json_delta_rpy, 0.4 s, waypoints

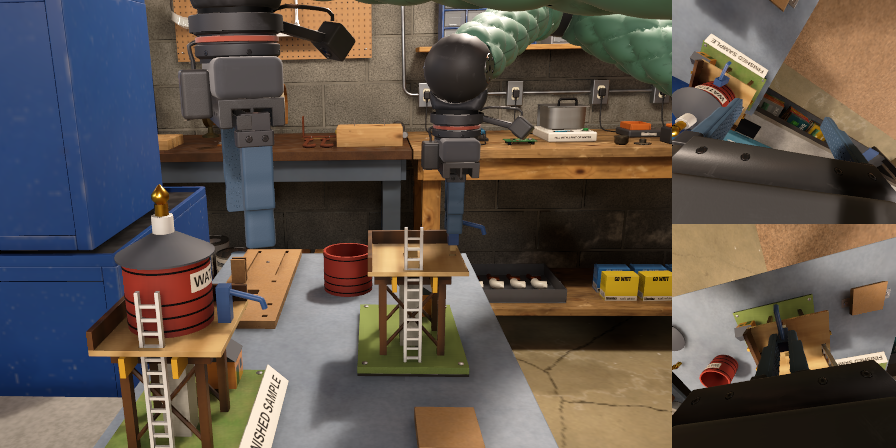R 540 -424 193, 0 0 -100, 33 94 0, 13. L 858 -160 298, 0 0 -100, 0 100 0, 110. Base. Camera 922 327 416, -26 -93 -26, -96 28 -2

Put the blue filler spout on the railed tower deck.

{"right": {"position": {"x": 0.4, "y": -0.7, "z": -9.7}, "rotation": {"roll": -0.1, "pitch": 0.0, "yaw": 0.0}, "grip": 0.00}, "left": {"position": {"x": -0.1, "y": -0.2, "z": 0.1}}}
